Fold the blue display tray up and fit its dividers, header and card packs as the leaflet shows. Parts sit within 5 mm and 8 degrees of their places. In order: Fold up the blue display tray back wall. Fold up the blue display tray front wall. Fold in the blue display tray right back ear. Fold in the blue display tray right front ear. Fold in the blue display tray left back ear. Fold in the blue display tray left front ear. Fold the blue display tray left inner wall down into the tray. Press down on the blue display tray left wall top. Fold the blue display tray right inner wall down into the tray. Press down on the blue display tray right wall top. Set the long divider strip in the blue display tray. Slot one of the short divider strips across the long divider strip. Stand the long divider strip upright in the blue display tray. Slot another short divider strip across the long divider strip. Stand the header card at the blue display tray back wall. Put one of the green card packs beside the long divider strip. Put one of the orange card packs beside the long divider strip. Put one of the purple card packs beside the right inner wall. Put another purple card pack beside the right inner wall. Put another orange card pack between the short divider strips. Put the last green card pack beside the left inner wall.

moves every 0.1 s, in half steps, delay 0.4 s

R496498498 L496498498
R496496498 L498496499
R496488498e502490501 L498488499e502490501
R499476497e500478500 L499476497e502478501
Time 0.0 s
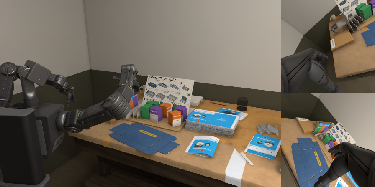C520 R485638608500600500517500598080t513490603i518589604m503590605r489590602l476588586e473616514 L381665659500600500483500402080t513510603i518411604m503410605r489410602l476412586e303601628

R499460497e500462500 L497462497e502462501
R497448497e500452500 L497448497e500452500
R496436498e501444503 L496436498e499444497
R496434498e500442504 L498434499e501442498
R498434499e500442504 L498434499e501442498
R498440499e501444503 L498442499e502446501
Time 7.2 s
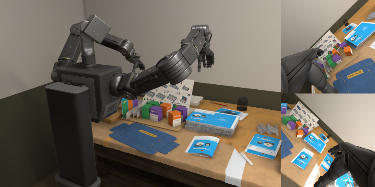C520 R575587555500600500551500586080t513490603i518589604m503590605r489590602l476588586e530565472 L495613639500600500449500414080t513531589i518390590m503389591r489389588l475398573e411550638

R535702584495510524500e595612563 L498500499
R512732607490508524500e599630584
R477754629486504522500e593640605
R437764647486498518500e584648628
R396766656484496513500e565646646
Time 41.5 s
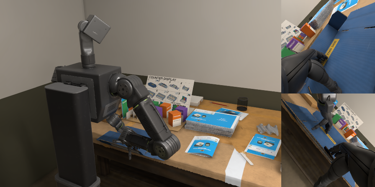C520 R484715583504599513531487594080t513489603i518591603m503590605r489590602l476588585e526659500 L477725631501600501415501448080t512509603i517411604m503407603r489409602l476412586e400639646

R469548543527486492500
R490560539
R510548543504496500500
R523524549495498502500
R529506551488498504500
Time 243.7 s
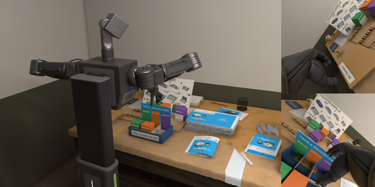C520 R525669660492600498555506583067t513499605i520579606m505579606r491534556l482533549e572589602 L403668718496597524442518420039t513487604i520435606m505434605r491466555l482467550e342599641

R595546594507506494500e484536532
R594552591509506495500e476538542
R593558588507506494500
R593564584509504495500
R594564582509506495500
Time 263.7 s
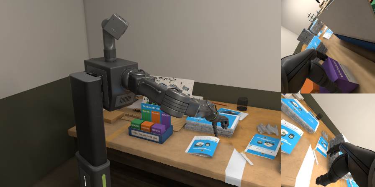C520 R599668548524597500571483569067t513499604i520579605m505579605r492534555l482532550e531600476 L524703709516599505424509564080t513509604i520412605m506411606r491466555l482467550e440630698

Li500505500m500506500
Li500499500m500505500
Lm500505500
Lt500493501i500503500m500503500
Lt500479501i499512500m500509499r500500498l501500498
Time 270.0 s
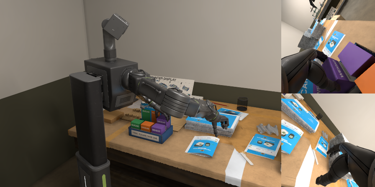C520 R599668548524597500571483569067t513499604i520579605m505579605r492534555l482532550e531600476 L533698651519597515415509552066t513501605i520422605m505422605r492465547l482466543e449630696

hold
hold
L496500500
hold
hold
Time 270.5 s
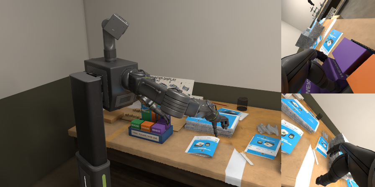C520 R599668548524597500571483569067t513499604i520579605m505579605r492534555l482532550e531600476 L533704651519597514415509552066t512501605i520422605m505422605r492465547l482466543e449632695

L497502501t500482500i500509500m500510499r500499500
Lt501500500i500501500m500501500r500500499
Lt500501500i500499500m500499500r500501500
Lt500501500i500499500m500499500r500501500
Lt500501500i500498500m500498500
Lt500502500i500498500m500498500
Lt500502500i500497500m500498500
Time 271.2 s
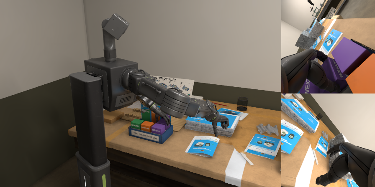C520 R599668548524597500571483569067t513499604i520579605m505579605r492534555l482532550e531600476 L534704651519597514415509552069t512503604i520421605m506421605r492465547l482466543e449633695

Lt500501500
Li500498500m500498500r500500503l500500501
Lt501500500r500501503l500501504
L498482499r500500505
L497454501r500500504
L497426501r500500503e500452522
L497406501l501500501
L497400503500494500500r500500502
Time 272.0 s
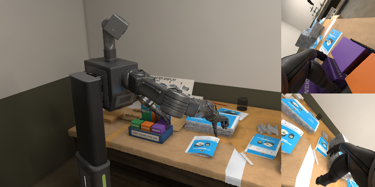C520 R599668548524597500571483569067t513499604i520579605m505579605r492534555l482532550e531600476 L533704651519597514415509552076t512505604i520416605m506416605r492466550l482467546e449632695

L496402505498482499500l500500501
L496408509498470499500l500500501
L498418514496460498500l500500501
L501426524496454498500l500500501
L501436535496450500500l500500501e498486506
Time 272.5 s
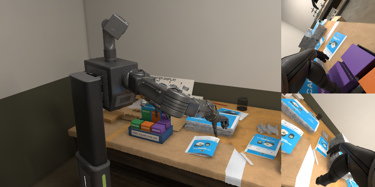C520 R599668548524597500571483569067t513499604i520579605m505579605r492534555l482532550e531600476 L533689651519597514414510551077t512505604i520416605m506416605r492466554l482467548e448623699

L502444548497450501500
L505454561498450499500
L505466576498450499500
L508478590498448499500
L510494606498448499500
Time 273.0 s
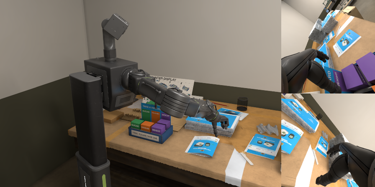C520 R599668548524597500571483569067t513499604i520579605m505579605r492534555l482532550e531600476 L534674655515597517404511524077t512505604i520416605m506416605r492466555l482467549e446621700

L515506616498448499500
L517520626498448499500
L517530631498450499500e503506497
L520540634498450499500e513510495
L523548633498450499500e524514490
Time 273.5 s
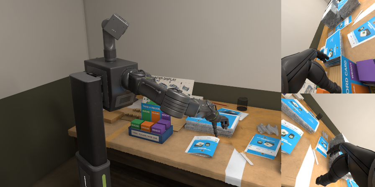C520 R599668548524597500571483569067t513499604i520579605m505579605r492534555l482532550e531600476 L535669672508598519401511489077t512505604i520416605m506416605r492466555l482467550e444620701

L524556631498450499500e534520486
L525560627498450499500
L526562619498450499500
L525560608498448499500
L524554594499448497500
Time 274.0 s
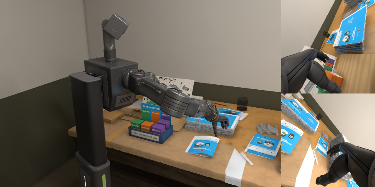C520 R599668548524597500571483569067t513499604i520579605m505579605r492534555l482532550e531600476 L540676698502598518411510456077t512505604i520416605m506416605r492466555l482467550e446622699

L520548577499450497500
L514538556501460498500
L507524531501474498500
hold
hold
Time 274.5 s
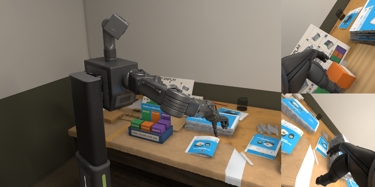C520 R599668548524597499571483569067t513499604i520579605m505579605r492534555l482532550e531600476 L545687720496599515432508427077t512505604i520416605m506416605r492466555l482467550e458627694

hold
hold
L499516502502500501500t500502500i500498500m500498500
L500534504t500504499i500497500m500495500
L498544504i500497500
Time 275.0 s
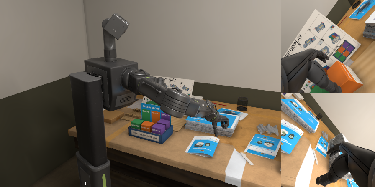C520 R599668548524597500571483569067t513499604i520579605m505579605r492534555l482532550e531600476 L546691725494599515443509418077t512505604i520416605m506416605r492466555l482467550e462629691

L499546502502502501500i500498500
L497542501
L496538500
L496526498500500500500
hold
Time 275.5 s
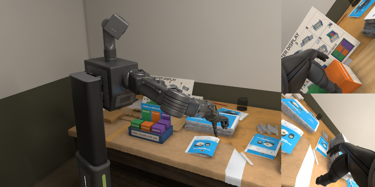C520 R599668548524597500571483569067t513499604i520579605m505579605r492534555l482532550e531600476 L547697726493599515443509418080t512509603i520412605m506412605r492466555l482467550e465632689

hold
hold
hold
Lt500491501i500499500m500505500
hold
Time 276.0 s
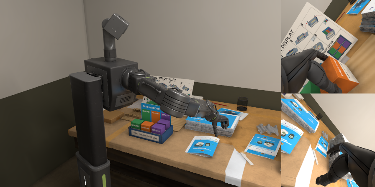C520 R599668548524597500571483569067t513499604i520579605m505579605r492534555l482532550e531600476 L547702726493599516443509418080t512509603i520413605m506411605r492466555l482467550e466634687

Lt500492501m500505500
Lt500493500m500505500
Lt500494500m500505500
Lt500498500i500502500m500501500
Lt500487500i500508502m500507500r500500499
Lt501474499i499514503m500513500r500500498l500500498
Lt502464495i499517503m499519499r500500497l501500498
hold
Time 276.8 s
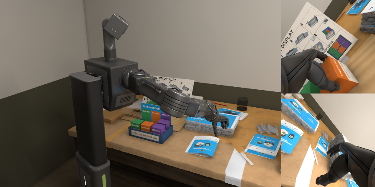C520 R599668548524597500571483569067t513499604i520579605m505579605r492534555l482532550e531600476 L547702726493599516443509418071t513499604i520414605m506417605r492466555l482467550e466634687

Lt502463494i499517502m500520498r500500498l501499498
Lm500519498r500500498l500500498
L497486501r500500498l500500498
L497464501e493480517
L497434501t502462493i499515501r500500498l500500498e487466527
L496410500
L496394490500504500500
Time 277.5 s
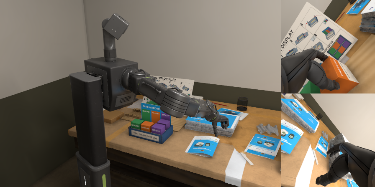C520 R599668548524597500571483569067t513499604i520579605m505579605r492534555l482532550e531600476 L547702726493599515443509418067t513498605i520418606m506419605r492466551l482467546e466634687

L498388473502514501500t502463493r500499499l500499499
L498388452504524502500
L499394430506536502500
L498402410506542502500i500514502r499499499l500499499e467458527
L495406396506546502500e471462523
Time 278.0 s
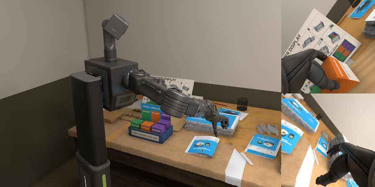C520 R599668548524597500571483569067t513499604i520579605m505579605r492534555l482532550e531600476 L547689725493599516442509419066t513498605i520419606m506419605r492467549l482467544e462626693

L493412387506546502500e477462519
L491416381506546502500e483466515
L488420378506544502500r500499499e491468511
L485424375504544502500e496466509
L481430373504546502500e503454508
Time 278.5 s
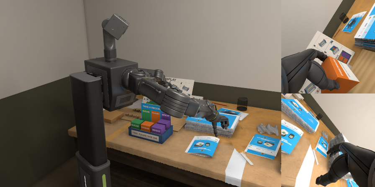C520 R599668548524597500571483569067t513499604i520579605m505579605r492534555l482532550e531600476 L547669710497598521424511436066t513497605i520418606m506419605r491465548l482465543e455619698

L478436370506546502500e507436509
L473446367506548502500e513436505
L472456365506548502500e522438500
L470470362505548504500e528448496
L470486362505550504500e537460489
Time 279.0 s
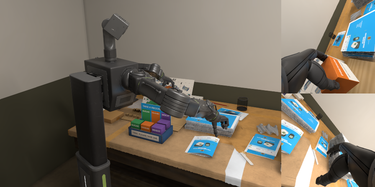C520 R599668548524597500571483569067t513499604i520579605m505579605r492534555l482532550e531600476 L545654686503597525408513462066t513497605i520418606m506419605r491464547l482465543e454611700

L471504360506550502500e544484483
L474524364506550502500e550506478
L478540365506548502500e556524474
L483556369506548502500e561534469
L486564377506548502500e560540464
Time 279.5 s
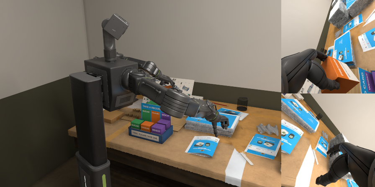C520 R599668548524597500571483569067t513499604i520579605m505579605r492534555l482532550e531600476 L541648660510596527401512495066t513497605i520418606m506419605r491464547l482465543e459602699

L489570385506548502500e557542463
L489570400506548502500e548540463
L491566416504548500500e532544470
L493550439504540500500e520538478
L496530464e509526489
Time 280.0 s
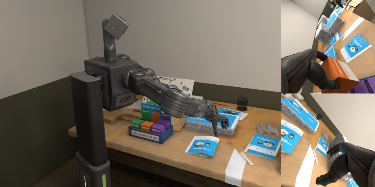C520 R599668548524597500571483569067t513499604i520579605m505579605r492534555l482532550e531600476 L538658634517595527404510528066t513497605i520418606m506419605r491464547l482465543e471608693

hold
L495502496
hold
hold
hold
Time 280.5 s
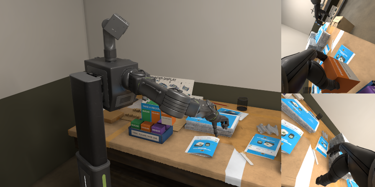C520 R599668548524597500571483569067t513499604i520579605m505579605r492534555l482532550e531600476 L538669620524594524415508552066t513497605i520418606m506419605r491464547l482465543e475614689

hold
B500504500
B498514500
B496529500
B494543500
B493554500
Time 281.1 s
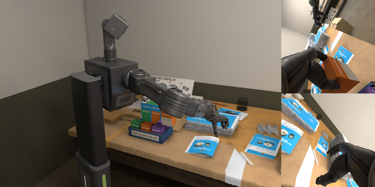C520 R599668548524597500571483569067t513499604i520579605m505579605r492534555l482532550e531600477 L538669620524594524415508553066t513497605i520418606m506419605r491464547l482465543e475615689

B492560500
B493560500
B493556500
B494547500
B495534500
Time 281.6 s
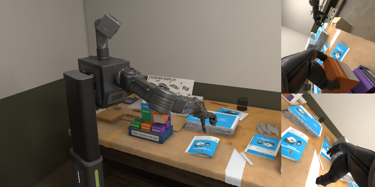C520 R582668564525597499571483569067t513499604i520579605m505579605r492534555l482532550e514600492 L520669636524594524415508553066t513497605i520418606m506419605r491464547l482465543e458615705

B498518500
Lt500463493i500514502m499520498
hold
hold
hold
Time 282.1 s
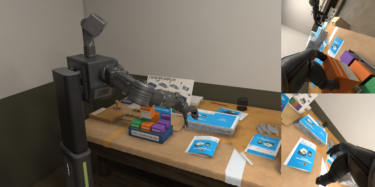C520 R566667579525597499571483569067t513499604i520579605m505579605r492534555l482532550e499600507 L505669651524594523415509553066t513497605i520418606m506419605r491464547l482465543e444615719

hold
hold
hold
hold
L502498501t502463494i499514502
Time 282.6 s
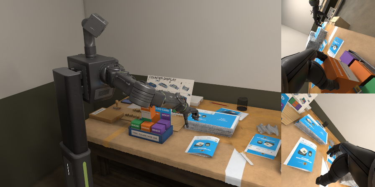C520 R568668578524597500571483568067t513499604i520579605m505579605r492534555l482532550e499600507 L506669650524594524415508553066t512497605i521418606m506418605r491464547l482465543e443615719

L514502512505500498500
L528510527509500495500
L537524535511500494500
L539536536509500495500
L528530527506500496500
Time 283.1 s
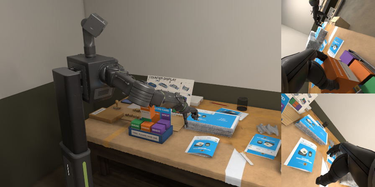C520 R568668578524597500571483569067t513499604i520579605m505579605r492534555l482532550e499600507 L507669651524594524415508553067t512497605i520418606m506419605r491464547l482465543e444615719

L514518514t503463493
hold
hold
hold
hold
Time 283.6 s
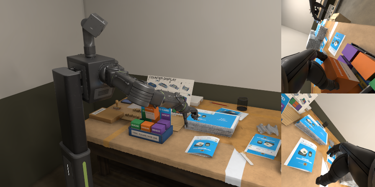C520 R568668578524597500571483569067t513499604i520579605m505579605r492534555l482532550e499600507 L514675657526592529416507553067t512497605i520418606m506419605r491464547l482465543e444616719

L498524506501500498500
L498550510e496526494
L497568512
L498570510501498498500
L498556506
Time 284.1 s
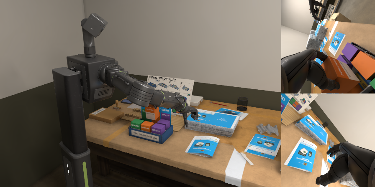C520 R567668578524597500571483569067t513499604i520579605m505579605r492534555l482532550e499600507 L514676657527592529416507553067t513497605i520417606m506419605r491464547l482465543e443617719

L497542501
L496530500
L497524501
L500520506494500504500
L502514510486500507500
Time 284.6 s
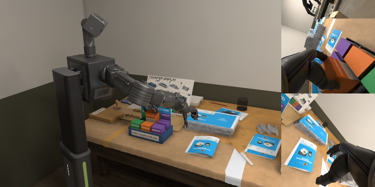C520 R567668578524597500571483569067t513499604i520579605m505579605r492534555l482532550e499600507 L514688659527592530415508552067t513497605i520417606m506419605r491464547l482465543e442625717

L504508512
hold
hold
hold
hold
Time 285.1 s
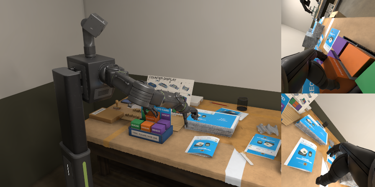C520 R567668578524597500571483569067t513499604i520579605m505579605r492534555l482532550e499600507 L514693660524594525415508552067t514497605i520417606m506419605r491464547l482465543e441627717

L499502508488502504500
L500508515475504507500t500463493i500513501
L498522521472504504500
L494532519477502499500
L493536512
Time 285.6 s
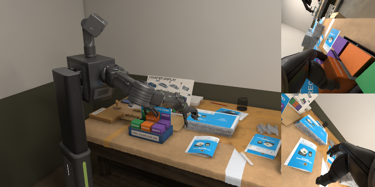C520 R567668578524597500571483568067t513499604i520579605m505579605r492534555l482532550e499600507 L515693660523594523415508552067t513497605i520417606m506419605r491464547l482465543e440626717

L495534507493500497500
L496530500
L496526498
L496518498
hold
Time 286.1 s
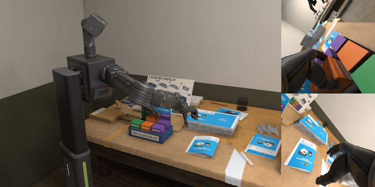C520 R567668579524597500571483569067t513499604i520579605m505579605r492534555l482532550e499600507 L514699663522597509416515552066t512497605i520418605m506418605r491464547l482465543e436629719

hold
L497498501
hold
Lt503463493
Lt501481499i500506501m499511500
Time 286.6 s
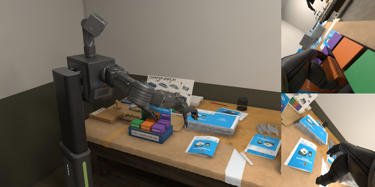C520 R567668578524597500571483569067t513499604i520579605m505579605r492534555l482532550e499600507 L514703663523597509416515552066t512497605i520418605m506418605r491464547l482465543e435632718

Lt499500500i500501500m500501500
Lt499501500i500499500m500499500
Lt500501500i500498500m500498500
Lt500501500i500498500m500498500
L497500501t500502499m500498500
Lt500508499i499497500m500494500r500500502l500501503
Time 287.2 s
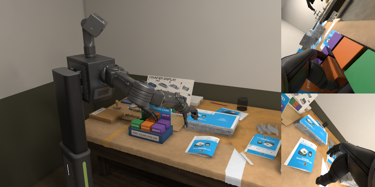C520 R567668578524597500571483569067t513499604i520579605m505579605r492534555l482532550e499600507 L514703663523597509416515552070t512500604i520417605m506417605r491464547l482465543e435632718

Li499497500m499495500r500501503
Lt500505500i499496499r500502506l501502505
Lt500500501r500501504l500500503
L497482501r500500503l500500502e507482505
L497454501r500500502l500500501
